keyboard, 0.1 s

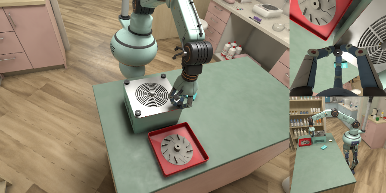R 192 557 481, 0 100 0, -44 0 90, 19, tips 0 -17 146, 17 6 146, -14 11 146. Base. Camera 1560, 5 74 67, 100 -7 0

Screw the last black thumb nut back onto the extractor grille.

> thumb 0 -3 1 index 4 1 1 middle -3 3 1
